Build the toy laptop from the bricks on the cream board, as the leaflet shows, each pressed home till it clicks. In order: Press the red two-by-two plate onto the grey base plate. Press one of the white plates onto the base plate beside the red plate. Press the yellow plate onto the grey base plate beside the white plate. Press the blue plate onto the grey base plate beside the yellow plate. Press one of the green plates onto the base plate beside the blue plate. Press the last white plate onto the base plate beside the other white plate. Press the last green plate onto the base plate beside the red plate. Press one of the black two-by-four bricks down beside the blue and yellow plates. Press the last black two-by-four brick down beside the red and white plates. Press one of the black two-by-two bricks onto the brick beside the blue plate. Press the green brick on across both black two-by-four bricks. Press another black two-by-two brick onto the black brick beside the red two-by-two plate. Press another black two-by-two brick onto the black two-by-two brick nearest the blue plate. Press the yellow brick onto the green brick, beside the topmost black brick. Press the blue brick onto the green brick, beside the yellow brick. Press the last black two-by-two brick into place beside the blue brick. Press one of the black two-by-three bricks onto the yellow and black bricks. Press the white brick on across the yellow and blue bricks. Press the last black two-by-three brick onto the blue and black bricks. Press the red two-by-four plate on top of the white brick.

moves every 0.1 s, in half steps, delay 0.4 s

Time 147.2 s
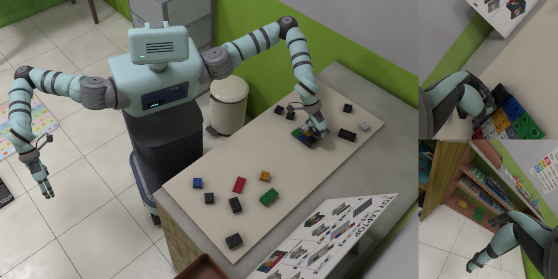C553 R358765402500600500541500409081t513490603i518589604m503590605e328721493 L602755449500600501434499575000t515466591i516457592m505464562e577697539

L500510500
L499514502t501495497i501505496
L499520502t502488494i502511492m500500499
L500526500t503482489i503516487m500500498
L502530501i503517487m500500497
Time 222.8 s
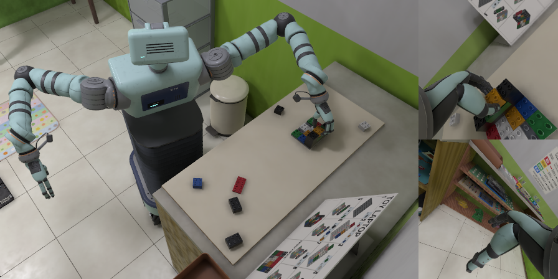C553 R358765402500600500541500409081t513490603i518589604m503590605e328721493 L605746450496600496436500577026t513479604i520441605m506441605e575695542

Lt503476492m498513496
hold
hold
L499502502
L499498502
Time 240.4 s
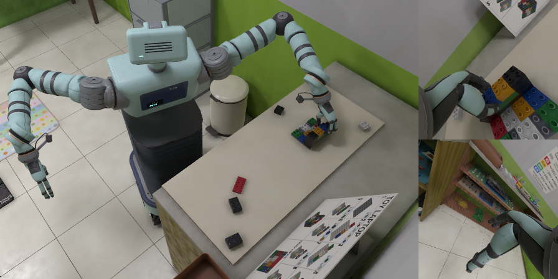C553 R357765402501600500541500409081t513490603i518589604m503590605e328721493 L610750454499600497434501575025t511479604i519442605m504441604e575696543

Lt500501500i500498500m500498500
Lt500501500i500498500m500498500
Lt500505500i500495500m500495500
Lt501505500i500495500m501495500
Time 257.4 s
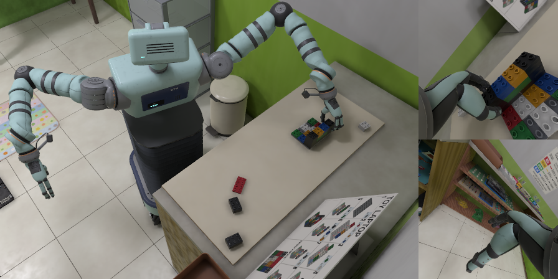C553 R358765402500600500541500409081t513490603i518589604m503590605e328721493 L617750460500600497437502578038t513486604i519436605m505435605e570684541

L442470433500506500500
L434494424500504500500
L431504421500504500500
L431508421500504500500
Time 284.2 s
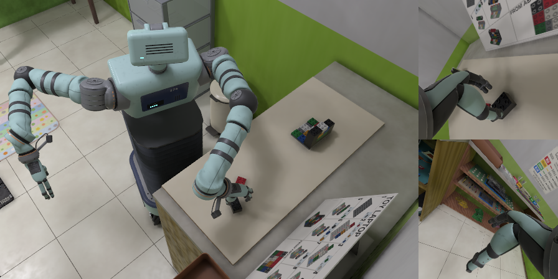C553 R358765401500600500541500409081t513490603i518589604m503590605e328721493 L525752379502599511405505469047t513491605i520431606m505431605e529694436

hold
hold
hold
L503498504
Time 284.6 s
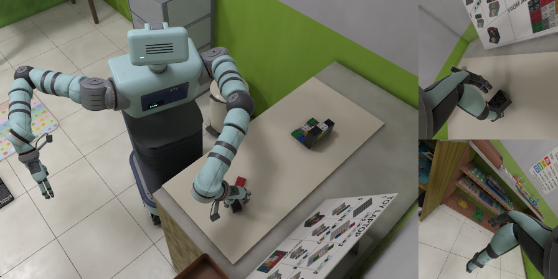C553 R358765402500600500541500409081t513490603i518589604m503590605e328721493 L524753378501599510405505468047t513491605i520431606m505431605e527696435

L504498505
hold
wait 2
L498502508
L498508512t500494499i500503499m500503499
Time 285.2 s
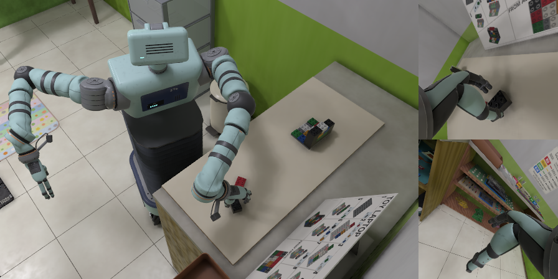C553 R358765402500600500541500409081t513490603i518589604m503590605e328721493 L525753378501600510405504468047t513491605i520431606m505431605e527696435

L500512509t500499500i500502500m500502500
L502514505t500496500i500502500m500503500
L501516503t501487498i500507499m500507499
L501514503t500497500i500502500m500501500
L501510503t500491498i500506499m500505499
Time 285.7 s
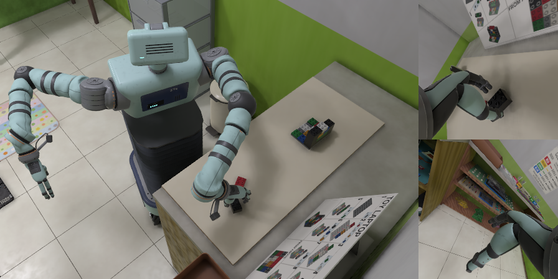C553 R358765402500600500541500409081t513490603i518589604m503590605e328721493 L524755379501600510405504468045t513490605i520432606m505432605e528696436

L500508504t499504501i500499501m500499501
Li500499500
Lt500506501
Lt500503500
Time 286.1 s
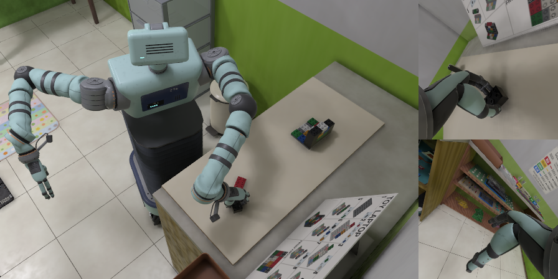C553 R358765402500600500541500409081t513490603i518589604m503590605e328721493 L524758380501600510405504468031t513481604i520437605m505437605e529699435

Lt500494500i500505500m500506500
Lt500494500i500504500
Li500504500m500506500
Lt500499499i501500500m500501499
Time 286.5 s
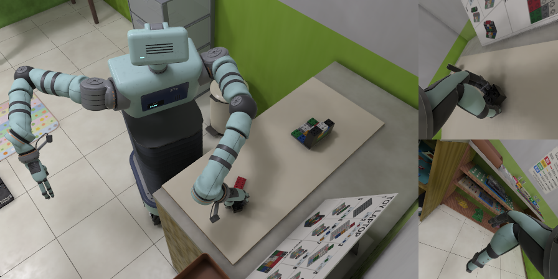C553 R358765402500600500541500409081t513490603i518589604m503590605e328721493 L524760380501599510405504468035t512484605i520437605m505436606e529700435

Lt501490498i500504499m500505498
Lt502480494i499508498m500509496
Lt502475492i498511497m499512496
hold
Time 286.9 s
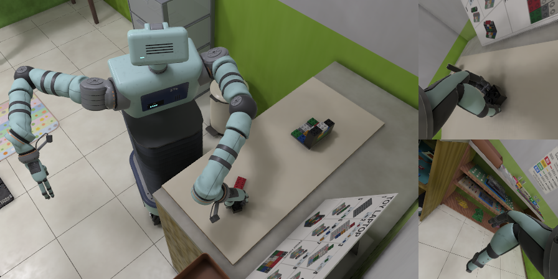C553 R358765402500600500541500409081t513490603i518589604m503590605e328721493 L524760380501600510405504468029t513482605i520440605m505440606e529699435

Li499512498m499512496
hold
Li499512497
hold
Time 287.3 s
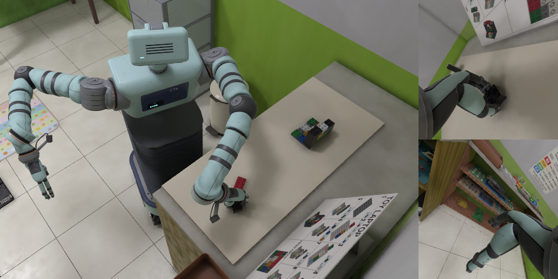C553 R358765402500600500541500409081t513490603i518589604m503590605e328721493 L524760380501600510405504468026t513480604i520440605m506441605e529699435

hold
L504482505500502500500
L511466510500508500500
L527458526500516500500
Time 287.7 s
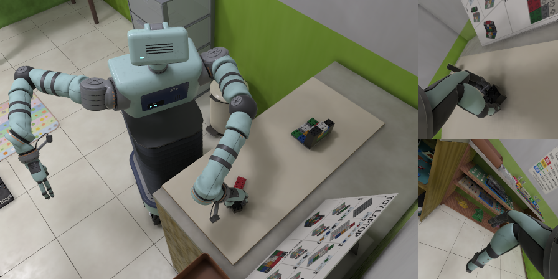C553 R358765402500600500541500409081t513490603i518589604m503590605e328721493 L524760380501600510405504468026t513479604i520441605m505441605e529699435

L547456543500522500500
L564462559500524500500
L572468565500526500500e592466562
L575474567502526501500e592476569
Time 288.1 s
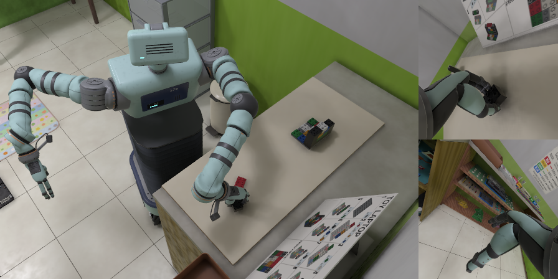C553 R358765402500600500541500409081t513490603i518589604m503590605e328721493 L525757380502599510404505471026t513480604i519441605m505441605e531697436

L577476568502526501500e584482576
L577476568500526500500
L577476568500524500500
L576478570503524499500
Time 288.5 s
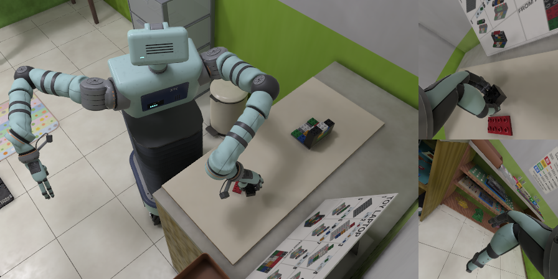C553 R358765402500600500541500409081t513490603i518589604m503590605e328721493 L538749391504600509401505489026t513480604i519441605m505441605e549687448

L577478568501526498500
L577476568500526500500
L577478568500524500500
L577476568500524500500
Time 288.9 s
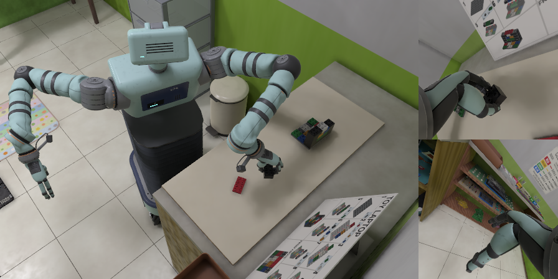C553 R358765402500600500541500409081t513490603i518589604m503590605e328721493 L554744406505600507400504509026t513480604i519441605m505441605e567683467

L577476568500526500500
L575478567501526498500
L575478567501524498500
L577476568500524500500
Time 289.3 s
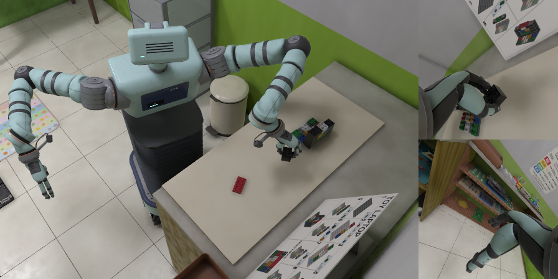C553 R358765402500600500541500409081t513490603i518589604m503590605e328721493 L571740420507600506404505528026t513480604i519441605m505441605e578683491

L577476568500526500500
L575478569500526500500
L575482569500524500500
L573494563501524498500e482536560
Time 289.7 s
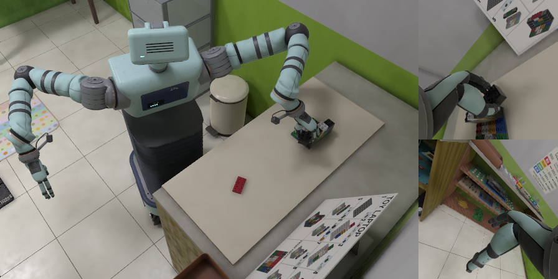C553 R358765402500600500541500409081t513490603i518589604m503590605e328721493 L588735435508600505412505547026t513480604i519441605m505441605e581689517

L565512557501526498500
L544530541500526500500
L524542524500524500500
L511536510500518500500t501477493
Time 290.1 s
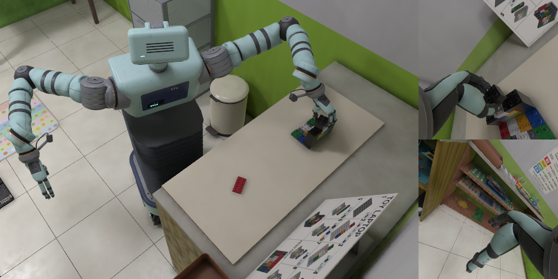C553 R358765402500600500541500409081t513490603i518589604m503590605e328720493 L605731450508600503422505563026t513480604i519441605m505441605e578697538

L502526505500510500500e495492504
hold
L497500501
hold
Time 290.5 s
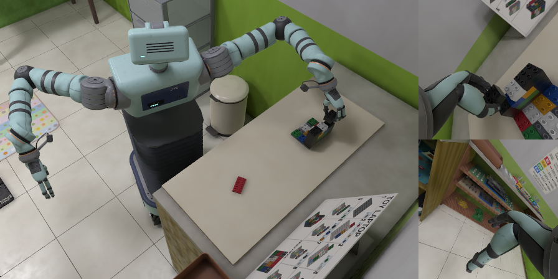C553 R358765402500600500541500409081t513490603i518589604m503590605e328720493 L616737459509600501436505577026t513480604i519441605m505441605e574702546

hold
hold
hold
L497498501
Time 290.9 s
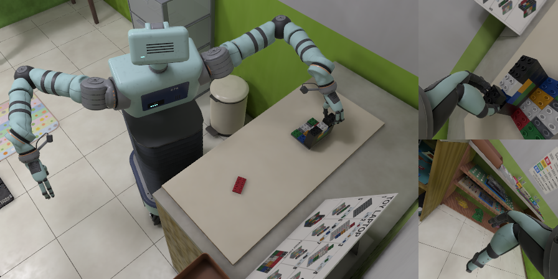C553 R358765402500600500541500409081t513490603i518589604m503590605e328721493 L616741459509600501440505580026t512480604i519441605m505441605e573702547

L496498500
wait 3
L498498499
L496502498497498501500
L496502500
L497502501
hold
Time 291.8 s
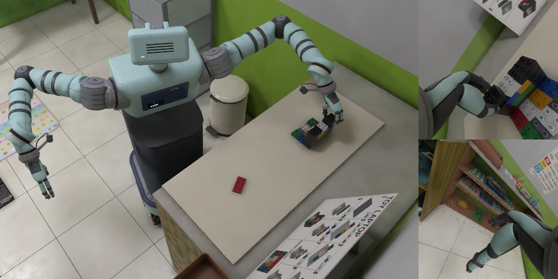C553 R358765402500600500541500409081t513490603i518589604m503590605e328721493 L616741459509600501440505580026t512480604i519441605m505441605e574702547

L500500500
L500500500
L500500500
L499500502
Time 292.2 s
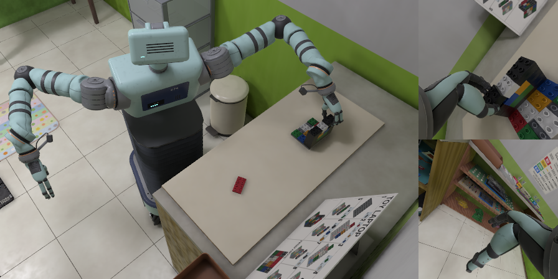C553 R358765402500600500541500409081t513490603i518589604m503590605e328721493 L615742458508600500439505579026t512480604i519441605m505441605e574702547

L498502504
hold
hold
L499498502
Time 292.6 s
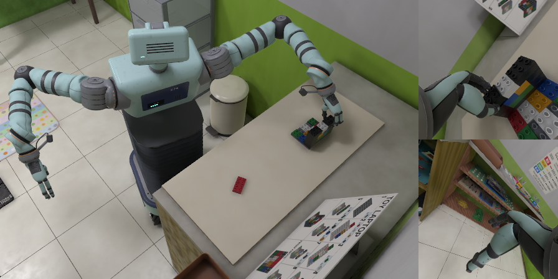C553 R358765402500600500541500409081t513490603i518589604m503590605e328721493 L615743458508600500439505579026t512480604i519441605m505441605e574701547

L499494502
L499490502
L499490502
L499492502t504477492
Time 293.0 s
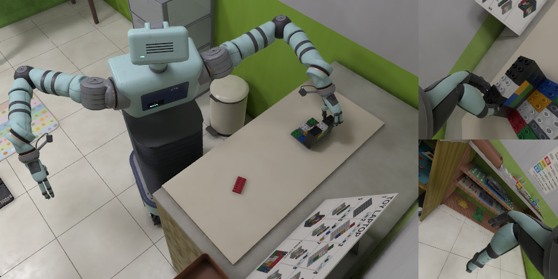C553 R358765402500600500541500409081t513490603i518589604m503590605e328721493 L615743458509600500439505579026t511480604i519441605m505441605e574701547

hold
hold
hold
L498498504499500502500
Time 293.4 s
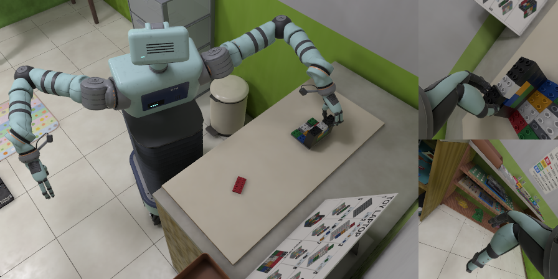C553 R358765402500600500541500409081t513490603i518589604m503590605e328721493 L615742458508600500439505579026t511480604i519441605m505441605e574701547

L499498506
L498500504
L497502501
hold
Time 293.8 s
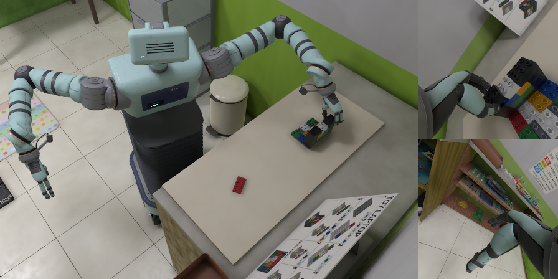C553 R358765402500600500541500409081t513490603i518589604m503590605e328721493 L615742458508600500439505579026t512480604i519441605m505441605e574701547

L500500500
L500500500
L500500500
L499502502
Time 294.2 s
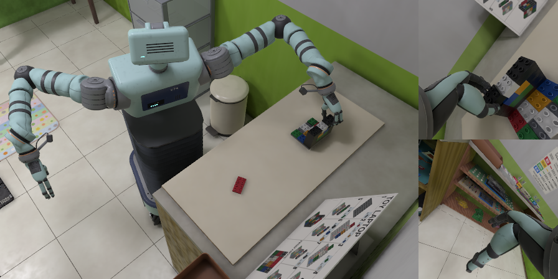C553 R358765402500600500541500409081t513490603i518589604m503590605e328721493 L615742458508600500439505579026t513480604i519441605m505441605e573701547

hold
hold
L499506502t502473491i499514496m500513496
L499512502t503469488i499516495m500516494
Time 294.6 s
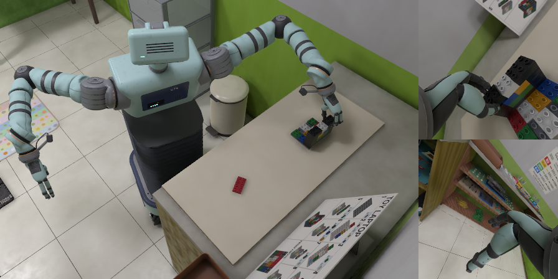C553 R358765402500600500541500409081t513490603i518589604m503590605e328721493 L615743458508600500439505579026t513480604i519441605m505441605e574701547

L499518502t503468487i499517495
L501522503
L501522503
L501528503t504468486i498516495m499517493
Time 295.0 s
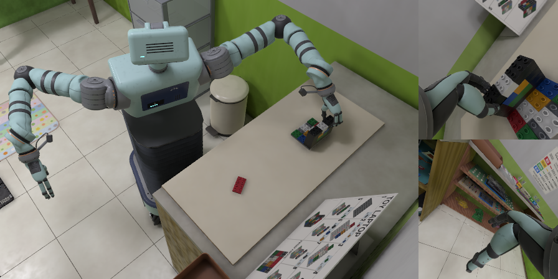C553 R358765402500600500541500409081t513490603i518589604m503590605e328721493 L615743458508600500439505579026t512479604i519441605m505441605e574701547

hold
hold
hold
L503514504t502483495i499508498m499509497
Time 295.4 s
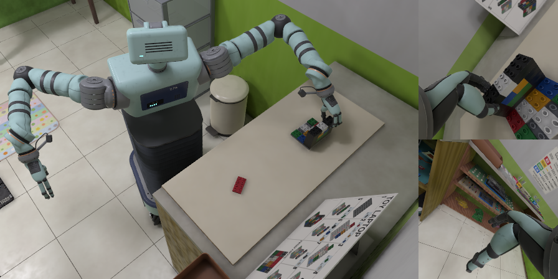C553 R357765402501600500541500409081t513490603i518589604m503590605e328721492 L615745458509600499439506579025t512479604i520441605m506441605e574701547

L501502503t500500501i500500501m500500501
L502502501t500501500i500499500m500499500
Lt500501500i500499500m500499500
L500502504t500501500i500498500m500498500
Lt500502500i500497500m500497500
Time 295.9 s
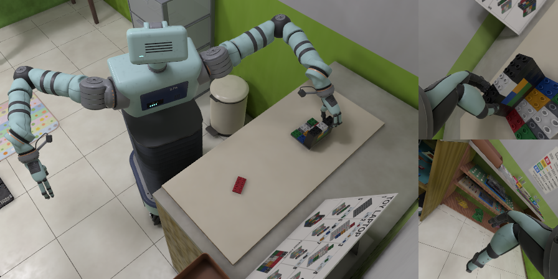C553 R357765402500600500541500409081t513490603i518589604m503590605e328721492 L615745458508600499439506579026t512479603i520440605m506440605e574701547

Lt500503500i500496500m500496500
Li500497500
Lt501503500i500499500m500499500
L499492502t501504500i500498500m500498500
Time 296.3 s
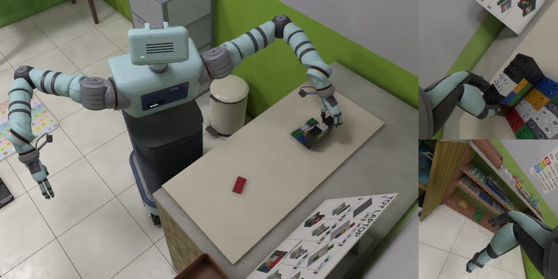C553 R358765402500600500541500409081t513490603i518589604m503590605e328721493 L615745458508600500439505579030t512481604i520439605m506439605e573701547

L497476501500498500500t501506500i500496500m500496500
L495458497502496501500e506504494
L478446486501492503500e509496482
L458444473499488502500e510484476
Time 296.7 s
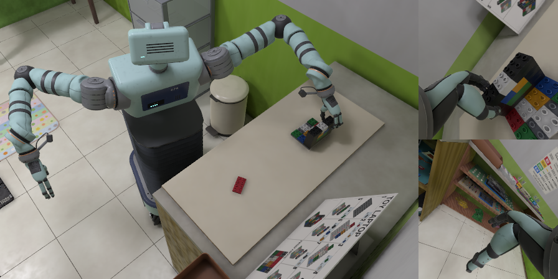C553 R358765402500600500541500409081t513490603i518589604m503590605e328721493 L615745458508600500439505579037t512485604i520435605m506435605e573701547

L437464457500488500500e515482467
L422488447499488502500e518480457
L418506445501488503500
L420514446501488503500
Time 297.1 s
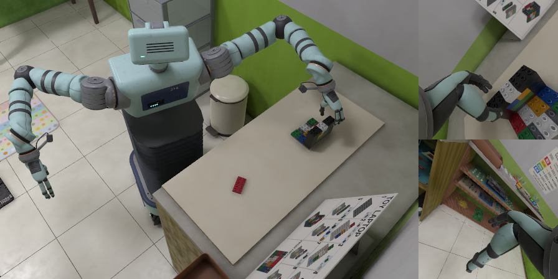C553 R358765402500600500541500409081t513490603i518589604m503590605e328720493 L612736456506600500435504576046t513490604i520431605m506431605e574701546

L418516445499486502500
L418516445499486502500
L418516445499488502500
L417516447498488504500
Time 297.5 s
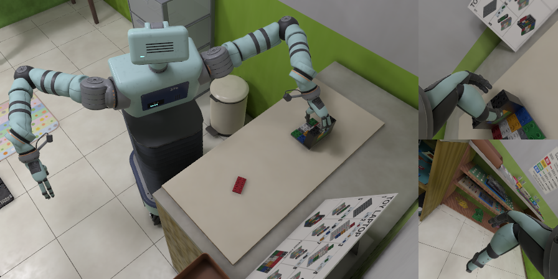C553 R358765402500600500541500409081t513490603i518589604m503590605e328720493 L595734445506600501428503569046t513490604i520431605m506431605e578696537

L419516448498488504500e499474400
L420514446499488502500
L420514446499488502500
L420516446499488502500
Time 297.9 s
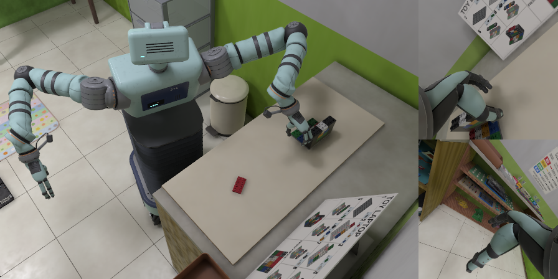C553 R358765402500600500541500409081t513490603i518589604m503590605e328720493 L577739432505600501421503562046t513490604i520431605m506431605e581691520

L420516446499486502500
L419516448498486504500
L421514449498488504500
L422514450499488502500
